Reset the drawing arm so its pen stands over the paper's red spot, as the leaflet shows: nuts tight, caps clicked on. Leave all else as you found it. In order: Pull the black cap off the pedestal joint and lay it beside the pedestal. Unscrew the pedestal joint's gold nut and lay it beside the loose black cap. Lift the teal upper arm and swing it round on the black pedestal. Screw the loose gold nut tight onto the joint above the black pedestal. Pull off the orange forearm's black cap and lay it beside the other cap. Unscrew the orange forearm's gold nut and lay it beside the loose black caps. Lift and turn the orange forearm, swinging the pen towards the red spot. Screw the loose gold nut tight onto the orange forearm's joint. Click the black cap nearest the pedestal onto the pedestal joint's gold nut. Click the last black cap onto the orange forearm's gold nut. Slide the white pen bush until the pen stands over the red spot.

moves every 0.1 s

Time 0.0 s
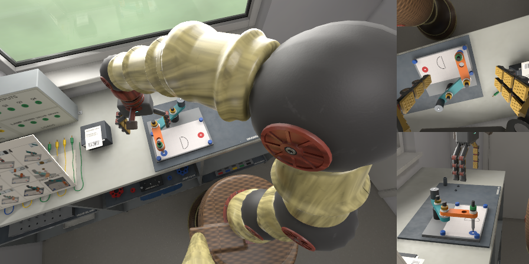C565 R457650326500600500400500490132e528530267

R501498499
R503500505
R506502516500500500460
R510505530500505500460
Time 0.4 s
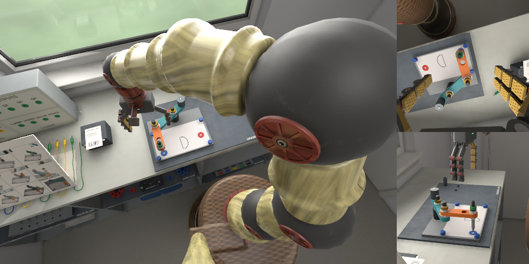C565 R458651330500600500400500491127e527530268

R513507541500513500460
R516509548500519500460
R516509550501521500460
R516511550501521500460
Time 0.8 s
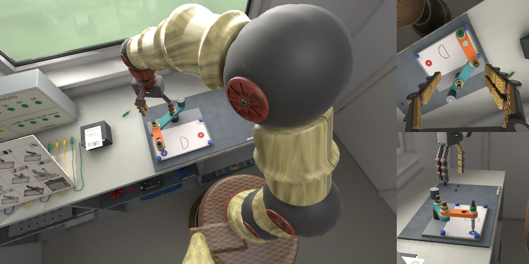C565 R464655349500600499401500516092e524533277

R516513549501521500460
R516517547501521500460
R514521543502521500460
R511526534502521500465
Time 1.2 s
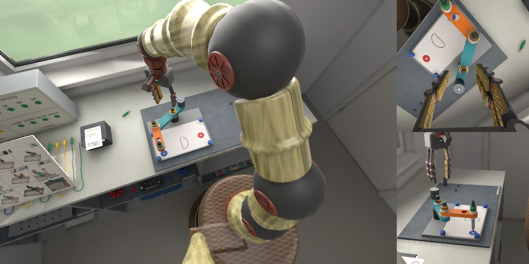C565 R469662365500600499409500540060e520539290

R509530525501521500500
R506529515501521500500
R504524507501520500500
R502515501501515500500
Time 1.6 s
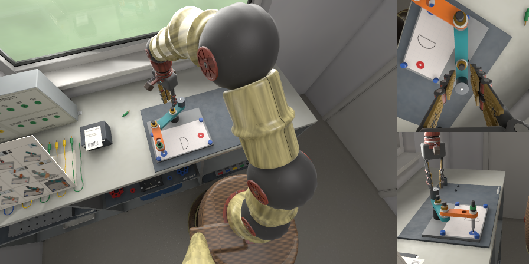C565 R472674372500600499426501567034e518544298

R501506499501508500500
hold
hold
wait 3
R502497498
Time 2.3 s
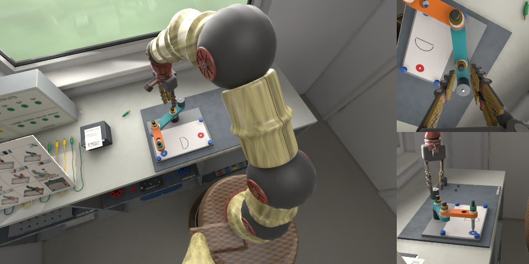C565 R472675373500600500428500570034e517545299

hold
R502497498
hold
hold
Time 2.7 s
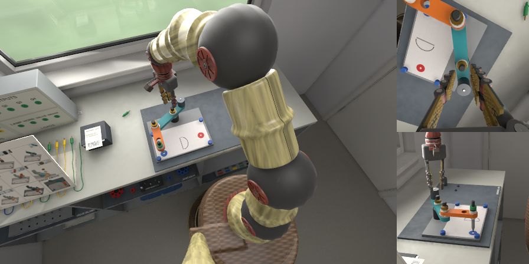C565 R472675373500600500428500570034e517545299

R502511498500508500500
R504522497500515500475
R504527496500513500500
R502519499
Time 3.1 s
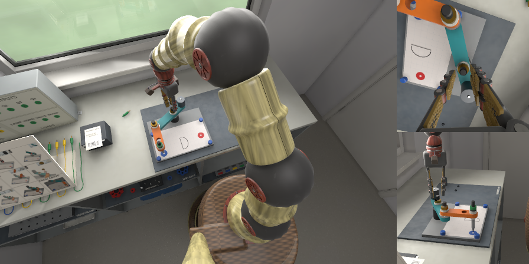C565 R473682372500600500439500579034e516547301

R501510499
hold
hold
hold
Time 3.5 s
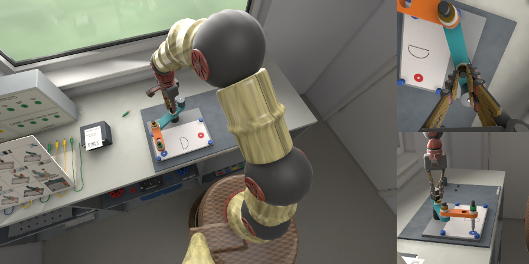C565 R473685372500600500439500580017e515548302

hold
hold
hold
R501494498
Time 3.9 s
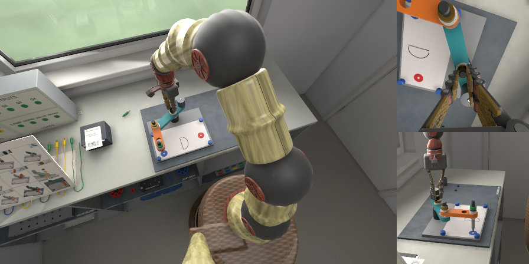C565 R473685372500600500439500580016e515548302

R501490498
R502482497
R503478495500501500500
R505478488500508500500
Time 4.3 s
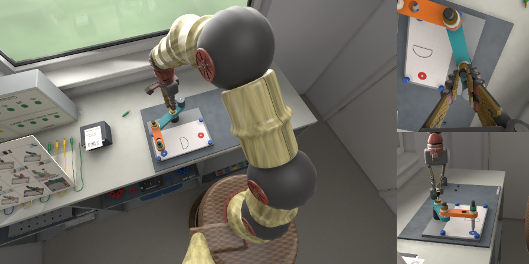C565 R473680371500600500440500580016e517546299

R508484479500516500500
R512492468499520500500
R515497462499521500500
R514504464499521500500
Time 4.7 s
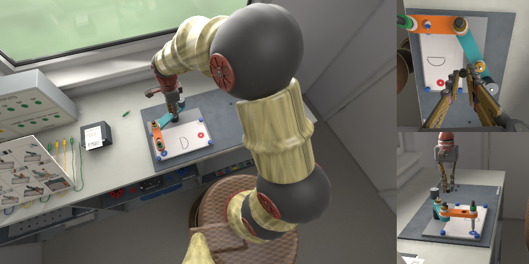C565 R476676360500600500461499592016e521540291

R512512471500521499500
R507524482499520499500
R504536491499520500500
R502546496499521500500
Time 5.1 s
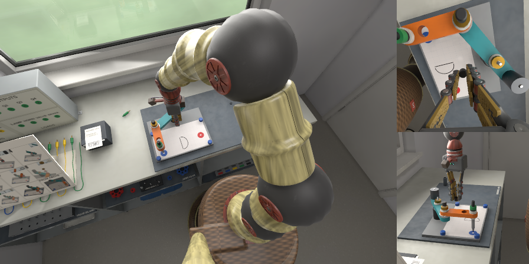C565 R479686353501600499488501599016e520542292

R501548499501521500500
R501543498501521500500
R502535498501519501500
R502524499501512501500
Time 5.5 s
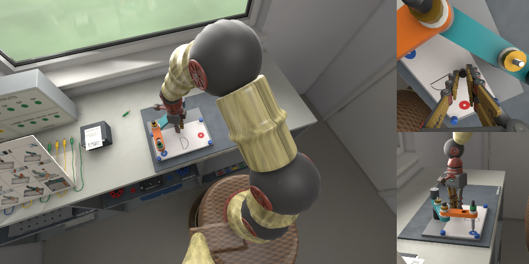C565 R480705352500600499520501598016e514550300

R502516499501505501500
R501507499
hold
hold
hold
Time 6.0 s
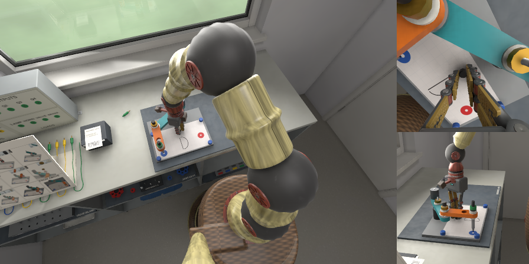C565 R479709352500600500522500598016e513553302

R501499499500500500515
R501499499500500500514
hold
hold
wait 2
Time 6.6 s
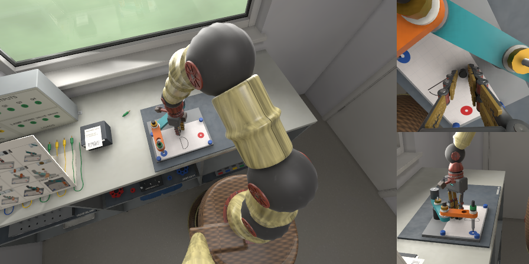C565 R479709352500600500521500598028e513553302

hold
hold
R501492499
R501481499
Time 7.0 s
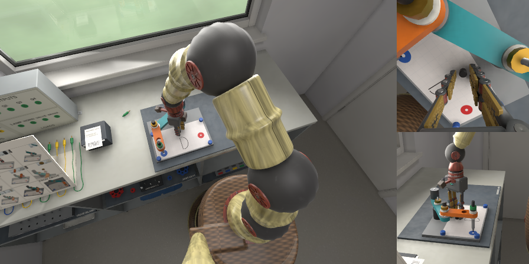C565 R480707352500600500521500598030e513552302

R501467500500503500509
R501455500500508500500
R501449499500512500500
R501449499500514500500
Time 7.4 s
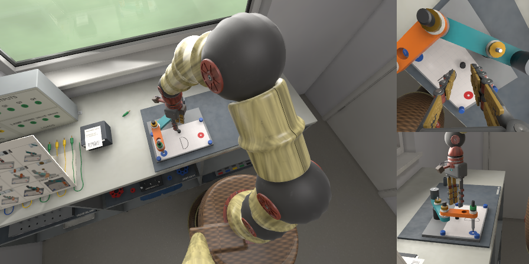C565 R479690352500600500533500595039e518544294

R500456501500515500500
R498465507499514500500
R495476515499514499500
R491486526499514499500
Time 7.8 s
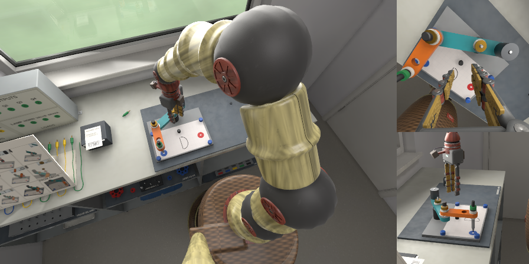C565 R478678355500600500548500588039e522540289

R488494533500514500500
R488498536500514500500
R490501531500514500500
R493504523501514500500
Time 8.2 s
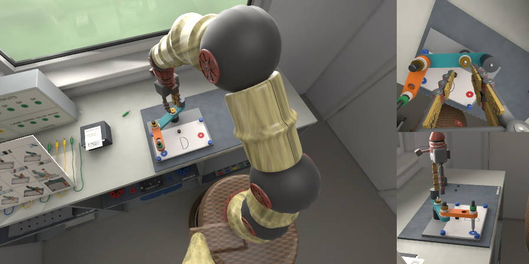C565 R474678368501600499565500576039e518544297

R496504513501511501500
R499501505501506501500
hold
hold
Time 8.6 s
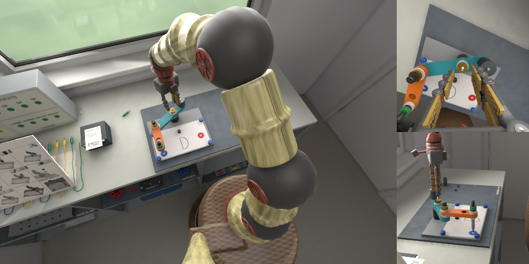C565 R473679372500600499572500569039e517546300

R501511498
R500523499500500500480
R500527498
R500519500
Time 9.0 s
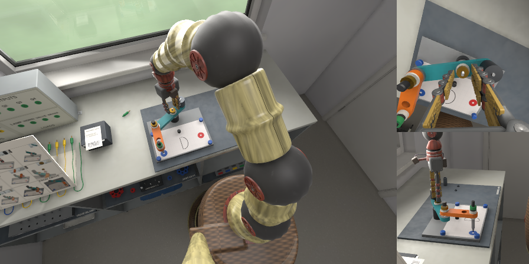C565 R472688372500600499572500569039e515549303

R502510498
R502502498
hold
hold
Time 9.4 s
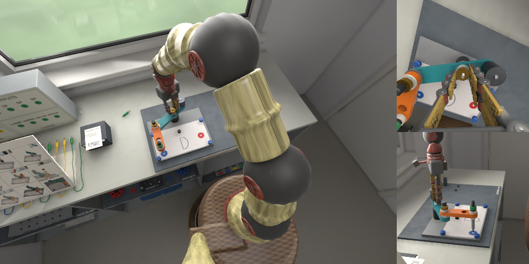C565 R472690372500600500572500569028e514551304

hold
hold
R501497499500477500500
R501497499500453500500
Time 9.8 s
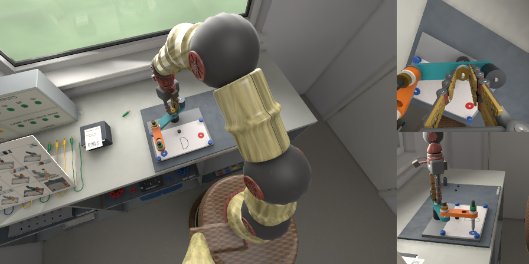C565 R472690372500600500566500575027e514551304

R501497499500440500500
R501497499500440500500
R501497499500440501500
R501497498500439501500
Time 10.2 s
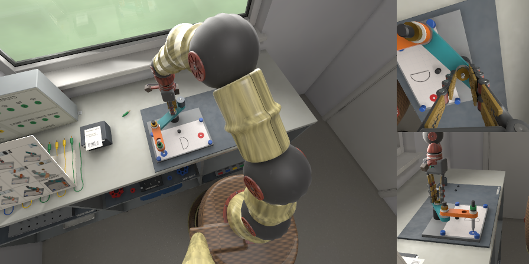C565 R472690372500600500479500598027e514551304

R501497498500439501500
R501497498501439500500
R502497498500440500500
R502497498500440501500
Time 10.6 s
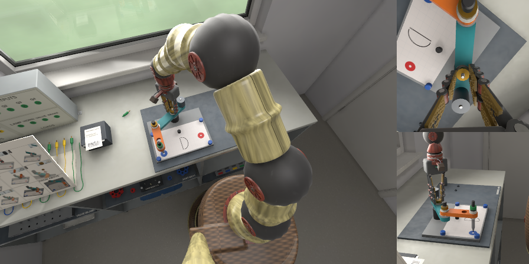C565 R472690372501600500413500549027e514550303

R502497498500440501500
R502497498500439500500
R502497498500439500500
R502497498499440500500
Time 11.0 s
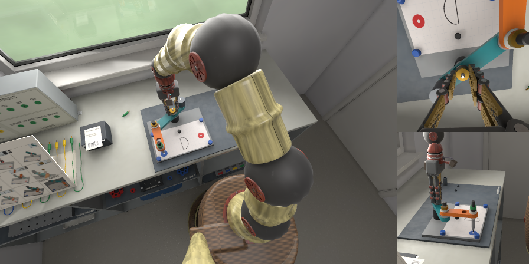C565 R472690371500600501405500468027e515550303

R502497498499440500500
R502497498500440500500
R502497498500439500500
R502497498500439500500
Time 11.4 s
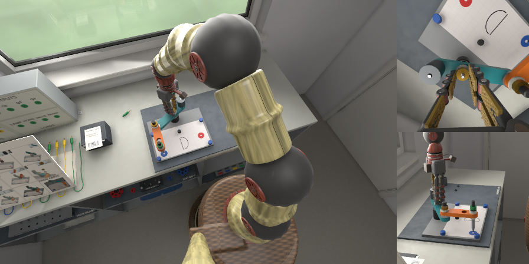C565 R472690371500600500450500413027e515550303

R502497498500439500500
R502497498500440500500
R502497499500440500500
R502497499500440500500
